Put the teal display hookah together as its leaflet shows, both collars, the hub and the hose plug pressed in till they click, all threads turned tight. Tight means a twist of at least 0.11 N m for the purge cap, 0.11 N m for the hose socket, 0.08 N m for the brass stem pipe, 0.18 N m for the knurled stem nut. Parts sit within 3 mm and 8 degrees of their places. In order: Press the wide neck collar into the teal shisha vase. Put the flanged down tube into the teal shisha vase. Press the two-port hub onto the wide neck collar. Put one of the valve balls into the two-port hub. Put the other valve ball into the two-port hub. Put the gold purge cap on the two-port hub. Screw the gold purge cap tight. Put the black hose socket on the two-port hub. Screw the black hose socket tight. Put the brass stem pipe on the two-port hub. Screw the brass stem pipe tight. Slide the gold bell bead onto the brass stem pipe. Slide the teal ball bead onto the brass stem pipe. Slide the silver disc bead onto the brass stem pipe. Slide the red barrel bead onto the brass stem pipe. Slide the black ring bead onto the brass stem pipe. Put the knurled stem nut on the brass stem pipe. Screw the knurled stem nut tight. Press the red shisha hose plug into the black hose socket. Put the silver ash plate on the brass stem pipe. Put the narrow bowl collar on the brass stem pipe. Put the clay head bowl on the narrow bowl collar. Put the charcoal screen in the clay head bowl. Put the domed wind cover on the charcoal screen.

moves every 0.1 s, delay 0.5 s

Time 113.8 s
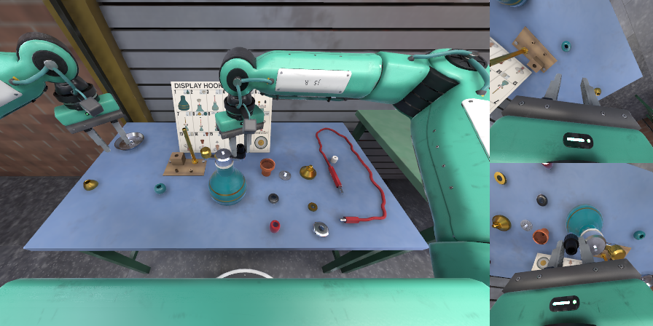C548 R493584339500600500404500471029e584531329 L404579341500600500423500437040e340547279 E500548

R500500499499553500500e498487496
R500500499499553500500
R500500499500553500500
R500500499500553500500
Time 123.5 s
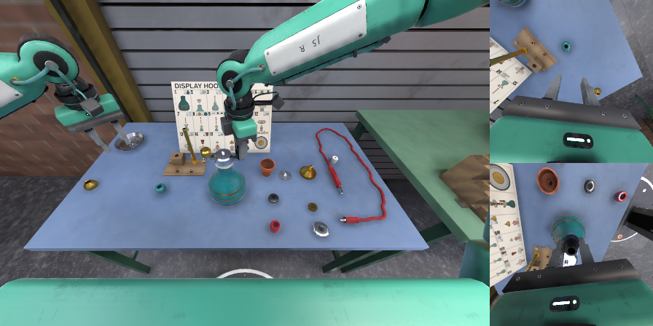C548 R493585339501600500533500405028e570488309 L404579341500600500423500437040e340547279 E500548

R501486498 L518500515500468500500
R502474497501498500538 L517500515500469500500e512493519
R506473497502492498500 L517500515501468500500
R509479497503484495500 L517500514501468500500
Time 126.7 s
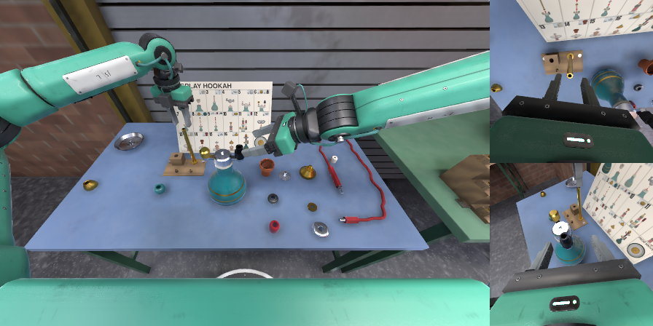C548 R498577340420554526531500595077e609493292 L440585375500600500596500472040e369540316 E500548

R488505499
L500498498
hold
R501500499
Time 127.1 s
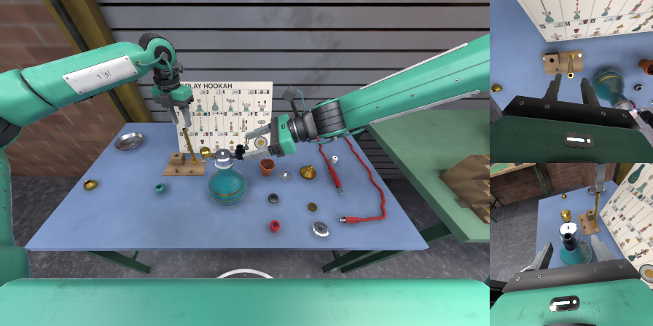C548 R495581339411545505506500600077e605498300 L440585375500600500596500472040e369540316 E500548

R499501499 L500502500
R491505498500501500500 L500511500
R482508497500502500500 L500520500
R478510497 L499523500
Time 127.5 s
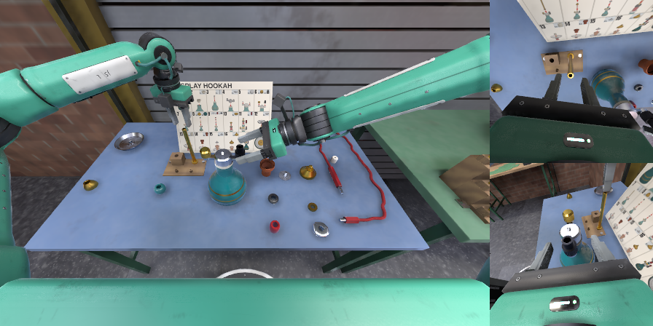C548 R491583339411545504504500600077e605501303 L440584375500600500596500472040e369540315 E500548

R479510498500501500500 L499519500500500500460
R482509499 L500510499
R485507499500501501460 L500503499
R491503499500500501460
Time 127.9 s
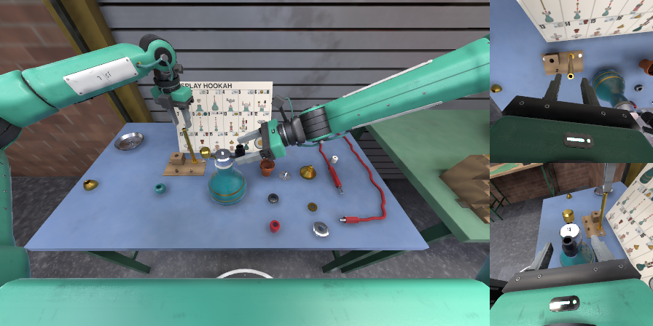C548 R488584339411545505505500600077e605505307 L440588375500600500596500472040e369542316 E500548

R498500499500500500460
R500499498501500500460
R500500498501500500490
R500501498500500500490
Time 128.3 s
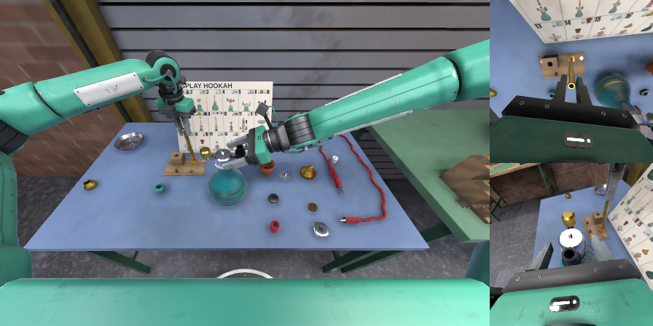C548 R480589339411545506507500600077e602513313 L440594375500600500596500472014e369545316 E500548

R500502498500500500490 L501496499
L501485499
L503471497501497500500
L510460490501489500500
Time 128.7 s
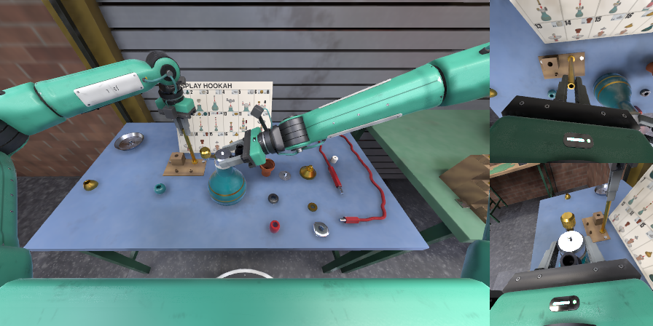C548 R478589339411545506507500600053e602514314 L439594375500600500596500472014e369545316 E500548

L517453484500481500500
L522450481499477498500e512473503
L521451481499476499500
L520451481500476500500
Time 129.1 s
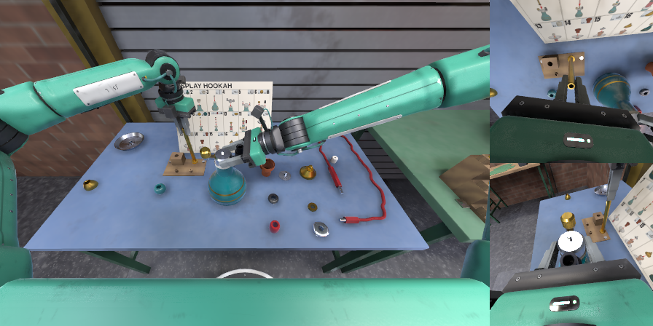C548 R478589339411544506507500600053e603515314 L440591375500600500596500473014e369542316 E500548

L520452481500476500500
L520452481500476500500e515465497
L520453481500476500500e516459493
L521452480500475500500e518461492
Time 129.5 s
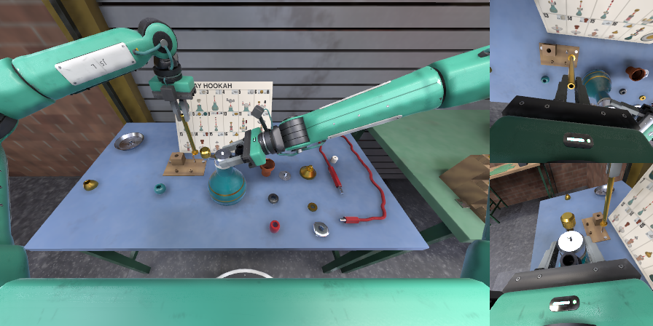C548 R478590339411544506507500600053e603515314 L446572369500600500600500500014e373532316 E500548

L522456480500473500500e519461489
L522462479500471500500e519460487
L522469479501471500500e518467489
L523478478500471500500e517475492
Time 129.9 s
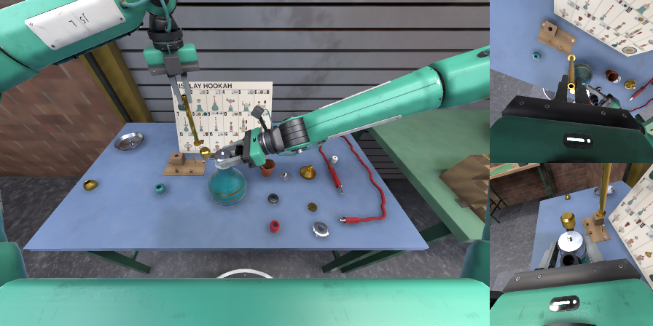C548 R478590339411544506507500600053e603515314 L455553362500600500594500535014e379517314 E500548

L525489477500471500500
L526506476500471500500
L525519477500473500500
L518522482500480500500
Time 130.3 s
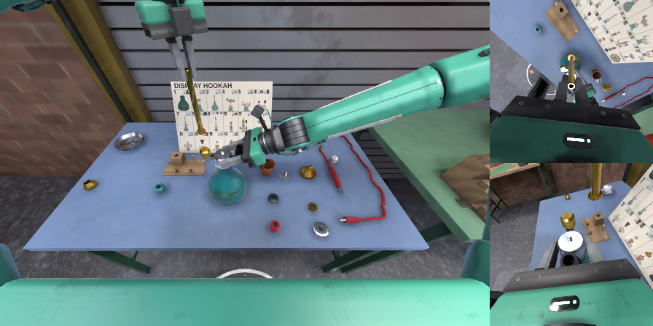C548 R478590339411544507507500600053e602515314 L464535353500600500572500569014e386501309 E500548

L510518488500487500500
L504509495500494500500
hold
hold
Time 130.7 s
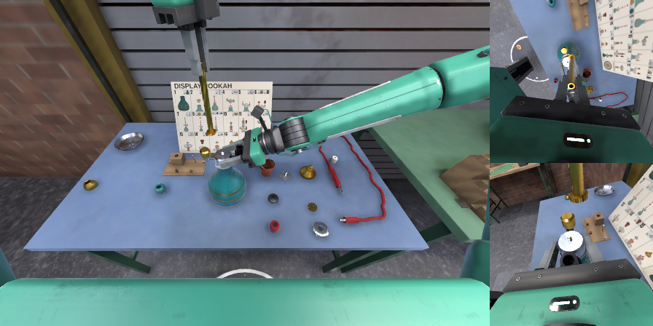C548 R478590339411544507507500600053e602515314 L474534344500600500537500593014e391495307 E500548

hold
hold
hold
L499499498
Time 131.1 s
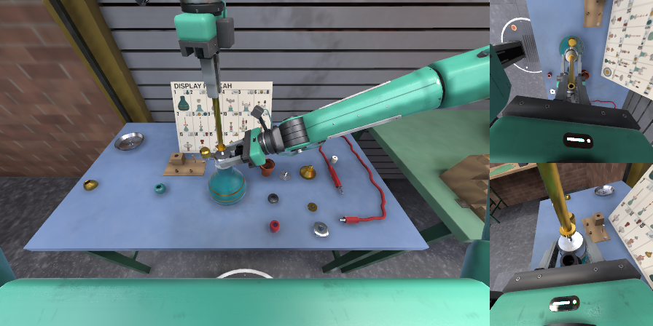C548 R478590339411544506507500600053e602515314 L478541340500600500521500598014e392494307 E500548

hold
L499499499
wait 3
R500504498
R500505498
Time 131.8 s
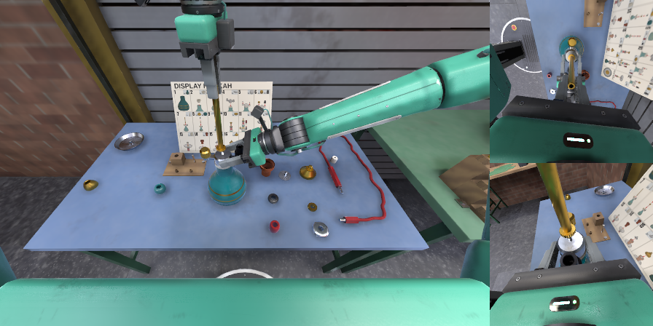C548 R478590339411544506507500600053e602515314 L478541340500600500521500598014e392494307 E500548

R500507498
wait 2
R500508498 L499503500499500499500
L499507500499500498500
R500509498 L500508500
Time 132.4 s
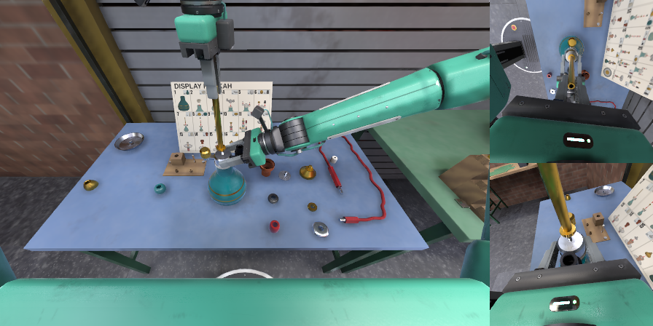C548 R478590340410544507507500600053e603517315 L478541340500600500521500598014e392494307 E500548

L500507500
L500506499
L500505499
L500502499
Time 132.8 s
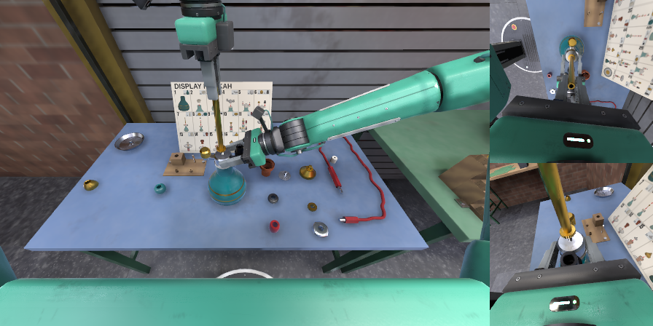C548 R478590340410543507507500600053e604518315 L478543340501600499521500598014e391496308 E500548

hold
hold
L500502499500504500500
L500502499500508500500
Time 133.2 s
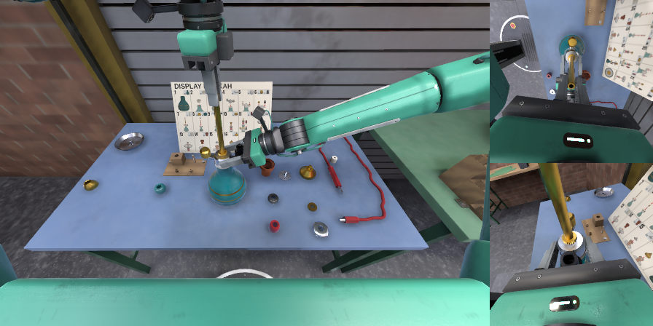C548 R478590340410543507507499600053e604518315 L478545340502600500521500598014e390497308 E500548

L501502500500513500500
L501502500500519500500
L500501499501527500500
L500501499501533499500
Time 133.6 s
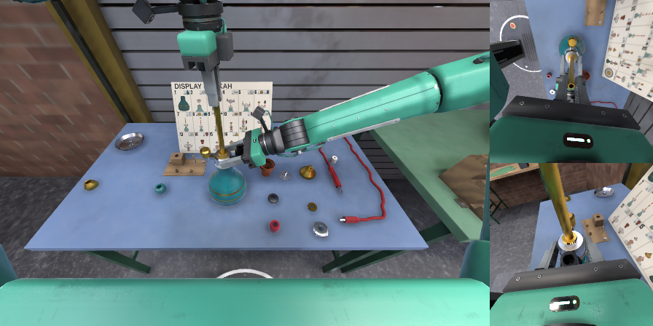C548 R478590340410543507507499600053e604518315 L478545340502600500523500597014e390497309 E500548

L501501500501529499500
L501501500501522499500
L501501499501519499500
L500501500501519499500e499505503
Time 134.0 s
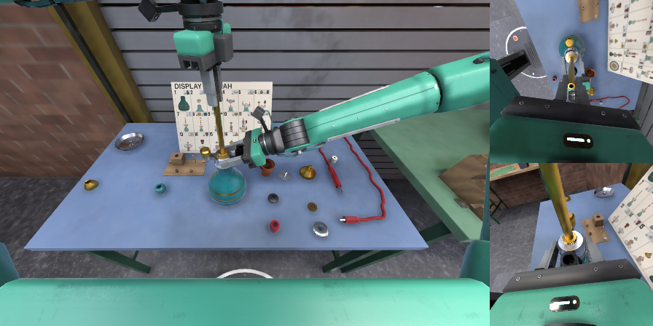C548 R478590340410543507507499600053e604518315 L478545340501600499548500588014e390500311 E500548

L501501500501518499500
L501501500501520499500
L501501500502533499500
L500501500502544498500
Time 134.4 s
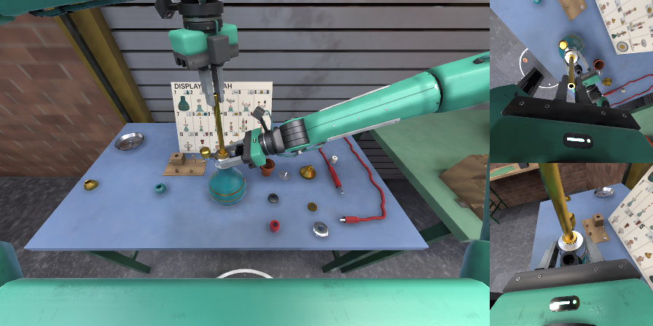C548 R478590340410543507507499600053e604518315 L478545340501600499576500565014e390504313 E500548

L500501500501538498500
L501501499501526498500
L501501499501520498500
L501501499501519498500
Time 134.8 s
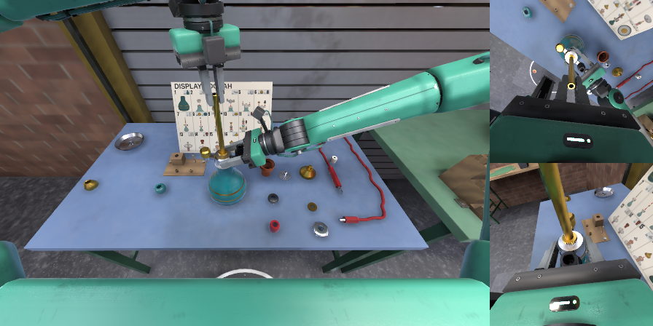C548 R478590340410543507507499600053e604518315 L478545340501600499594500535014e390506315 E500548

L501501500501518498500
L501501500501520498500
L501501499500533498500e499510505
L501501499500547498500e498503501
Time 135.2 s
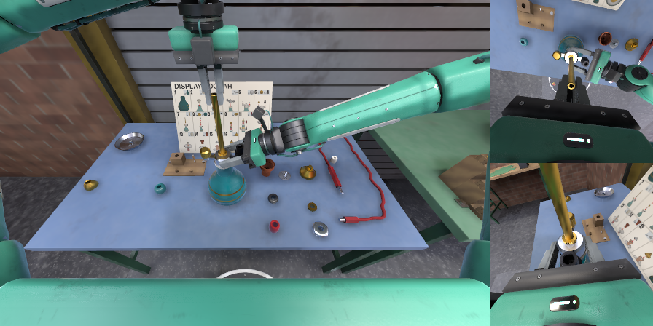C548 R478590340410543507507499600053e604518315 L478545340500600499600500491014e390511318 E500548

L501501499501553498500e498504501
L501501499501554498500e498501499
L500501499500554498500e499504501
L500501499500554499500e499503501
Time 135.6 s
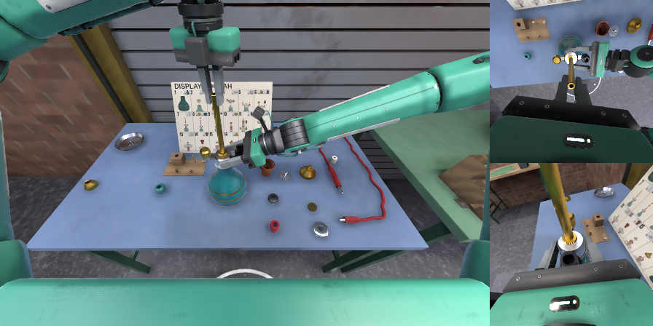C548 R478590340410543507507499600053e604518315 L478545340500600500591499458014e390513320 E500548

L500501499500554499500e499504502
L500501499500554499500e499501500
L500501500501554499500e499503501
L500501500501554499500e500505503
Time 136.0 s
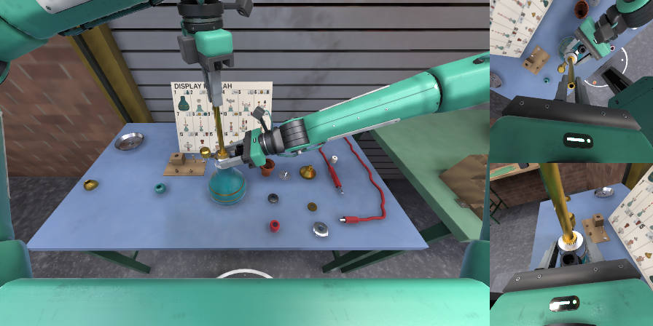C548 R478590340410543507507499600053e604518315 L478545340501600500535500406014e390513319 E500548

L500501500501554499500e500502501
L500501500501554499500e499503501
L500501500502553499500e499500499
L500500500502551499500
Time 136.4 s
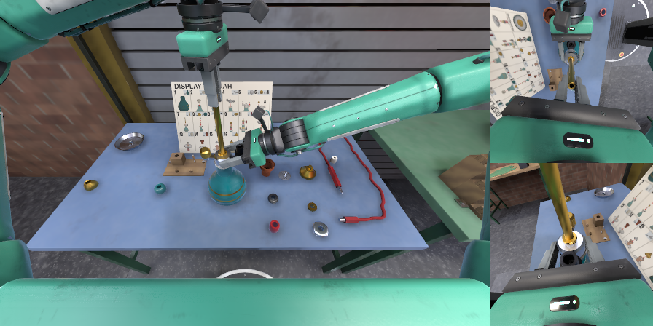C548 R478590340410543507507499600053e604518315 L478545340501600500457500409014e390513319 E500548

L501500500501539498500e499507503
L501500500501526498500e498501500
L501500500501520498500e497495496
L501500500501518498500
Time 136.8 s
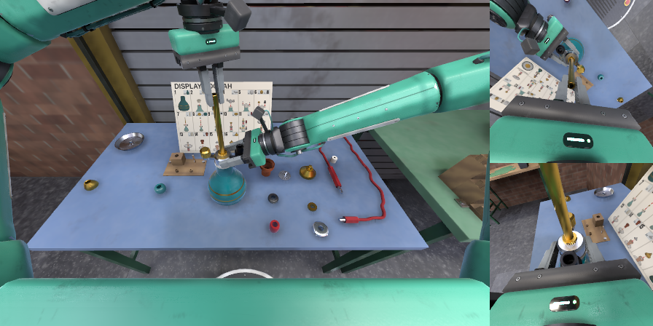C548 R478590340410543507507499600053e604518315 L478546340501600499406500467014e390513320 E500548

L501500500501517498500
L501500500501520498500e499506503
L501500500501532498500e498498498
L501500500501544498500e498502500
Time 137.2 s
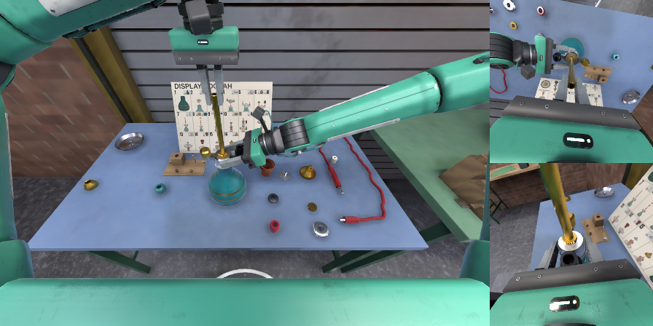C548 R478590340410543507507499600053e604518315 L478546340500600499401501512014e390513320 E500548

L501500499501542498500
L500500500500532498500
L501500500500518498500e499507503
hold
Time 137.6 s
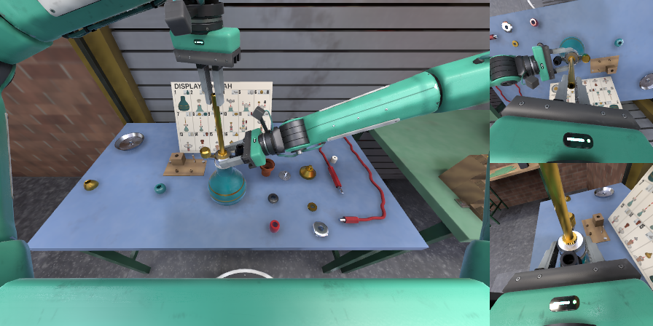C548 R478590340410543507507500600053e604518315 L478546340500600500411501545014e391513320 E500548

hold
hold
L500499500500500500500
hold
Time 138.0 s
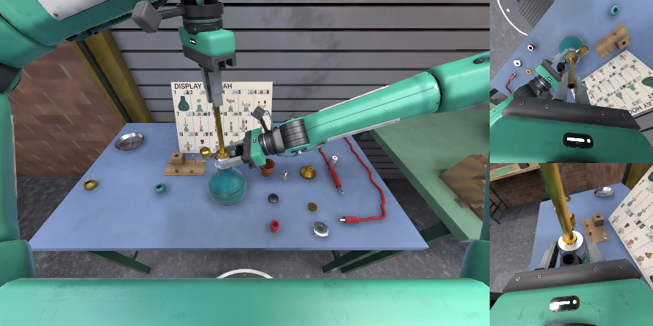C548 R478590340410543507507500600053e604518315 L478546340501600500441501581014e391516321 E500548

hold
hold
L500499500500500500500
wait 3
L500500499499488499512
L500501499499475499500
L500501499499462499500e498490494
L500499499499453500500
L500498499499448500500e499485491
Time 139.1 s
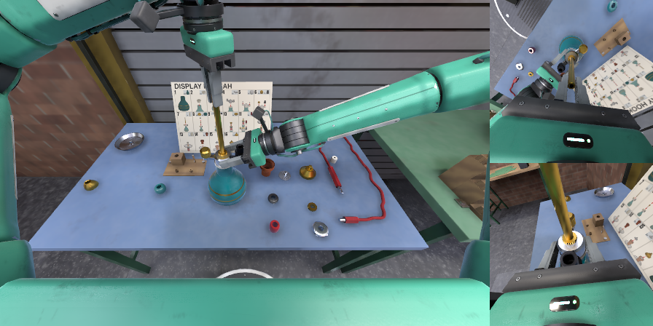C548 R478590340410543507507500600053e604518315 L478546340501600500442500582014e391516321 E500548

L500499500499447500500
R500509498 L500500500499447500500e500483489
L500500499499448500500
L500499499499448500500
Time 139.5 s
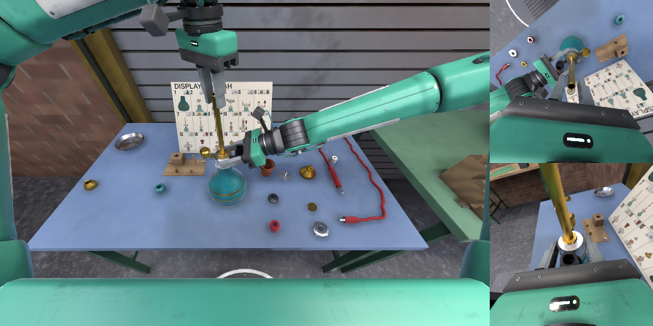C548 R478590340410543507507500600053e604518315 L478546340502600500414501551026e390512318 E500548

L500499500499447500500e502483489
L500499500499447500500
L500499499499447500500e503482487
L500500499499447500500
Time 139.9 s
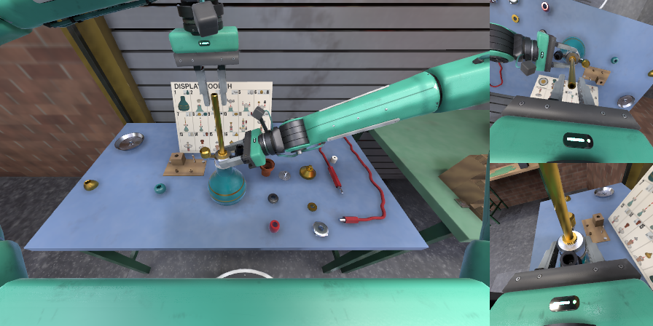C548 R478590340410543507507499600053e604518315 L478546340502600500403501476026e390505314 E500548

L500500499499447500500e505482487
L500500500499448500500
L499499500499448500500e507481485
L499499499499447501500
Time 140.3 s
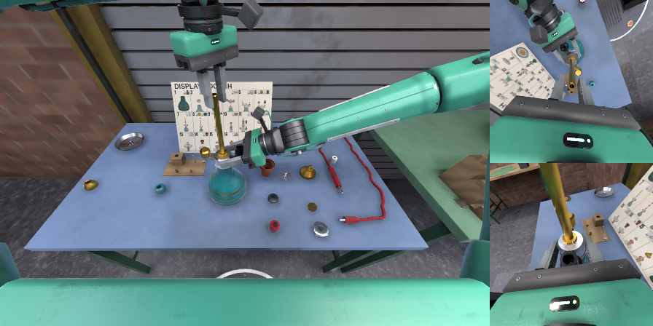C548 R478590340410543507507499600053e604518315 L478546340502600499448500415026e390497309 E500548

L500499499499447501500
L500500500499447500500e511481485
L500500500499447500500
L500499499499447501500
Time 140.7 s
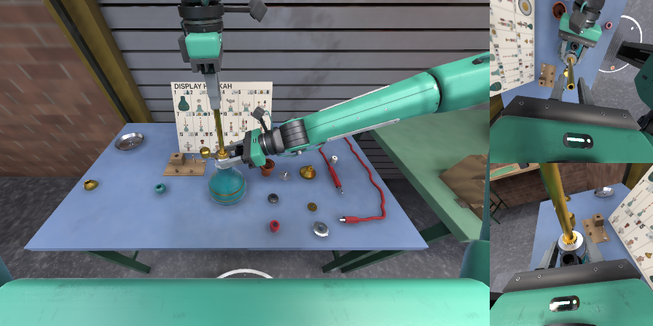C548 R478590340410543507507499600053e604518315 L478546340502600499522499402026e392489303 E500548

L500499499499447501500e511487487
L499499500500448500500e506493492
L499500500500448501500e503497498
L499500499499447501500e501500502
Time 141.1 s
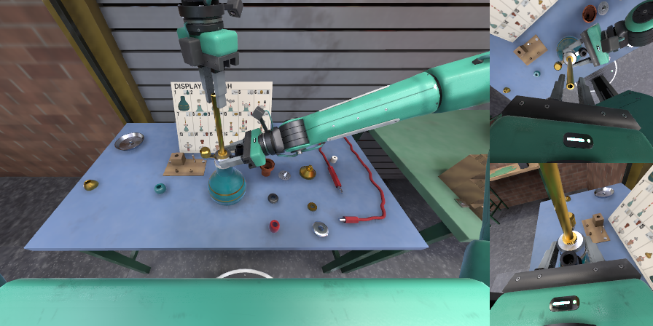C548 R478590340410543507507499600053e604518315 L478546340502600499585498447026e396481295 E500548

L500500499499447500500e500502503
L500499500499447500500e501501501
L500499500499449500500e502500500
L500500499499458500500
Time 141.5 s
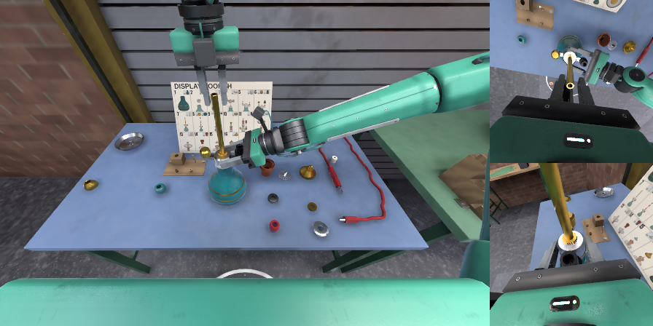C548 R478590340410543507507499600053e604518315 L478545341502600500598498522026e399477291 E500548

L499500499499471500474e502498499
L499499499500495500500
L499499500500518500500
L499500500501537500500
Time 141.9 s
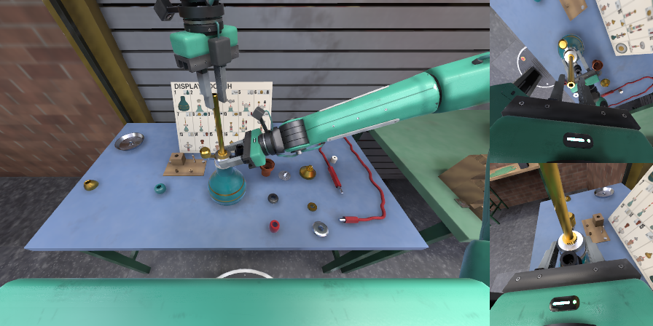C548 R478590340410543507507499600053e604518315 L478545341502600500555499584026e400477291 E500548

L499499500501548499500
L500499500501552499500
L500499500501553499500
L500499500502553499500
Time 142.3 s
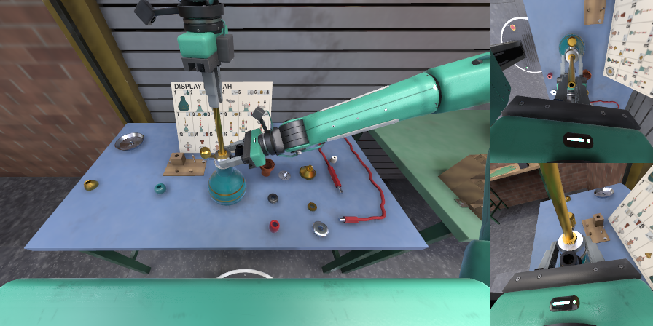C548 R478590340410543507507499600053e604518315 L478546340502600500530500595014e399478292 E500548

L500499501502553498500e491519515
L500499501502553498500
L501499501502553498500
L501499501501553498500
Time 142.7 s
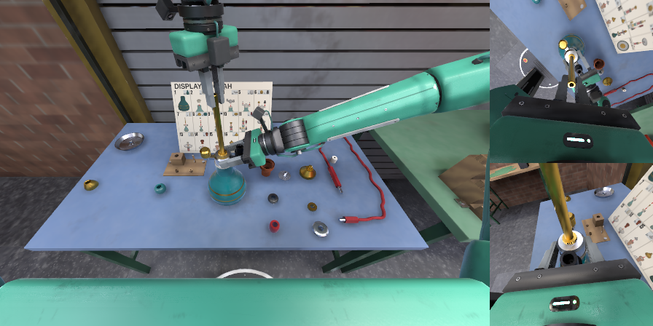C548 R478590340410543507507500600053e604518315 L478546340501600499584500554015e394486300 E500548

L501499501501552498500e495519513
L502499500501552497500
L502499500501553498500
L502499500500554498500e498519513
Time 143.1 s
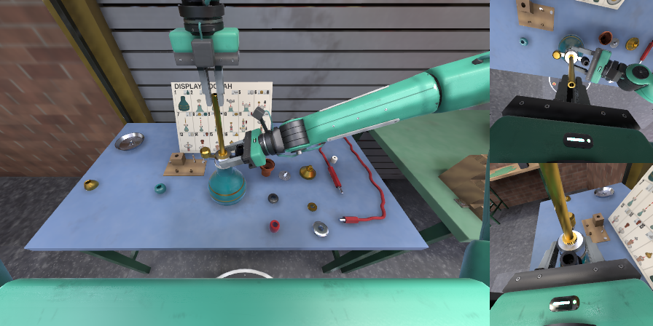C548 R478590340410543507507500600053e604518315 L478546340500600499598500478015e391494307 E500548

L502499500500553498500
L502499499500553498500
L502499499500553499500e501517511
L502499499501552499500
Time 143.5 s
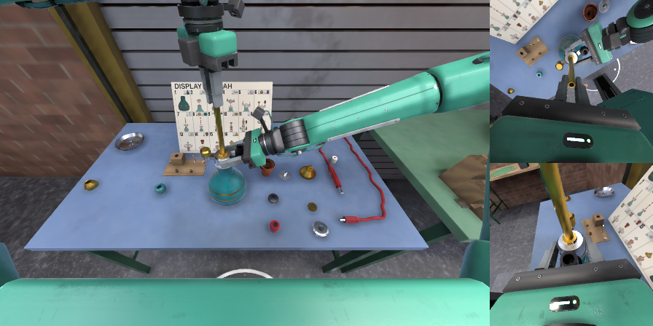C548 R478590340410543507507500600053e604518315 L478546340501600500554500416015e390502312 E500548

L502499499501553499500
L501499499501553499500e501509506
L501499499501554499500e500502501
L501499498502554499500e500503501
